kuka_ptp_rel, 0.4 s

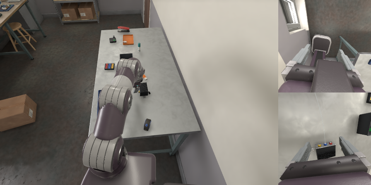R joints 98 67 18 56 28 27 41, 33 -756 915, 18 -28 -94, 28 -90 32, 94. L joints -29 36 19 96 0 29 29, 413 -12 1015, 0 0 -100, 0 -100 0, 94. Torso joints 846. Camera -54 -79 1714, 4 -61 -79, -100 -7 0

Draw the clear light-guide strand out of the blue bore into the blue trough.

R: PTP_REL {A1 0.52, A2 5.69, A3 -3.15, A4 -4.29, A5 -2.78, A6 -0.13, A7 7.64}
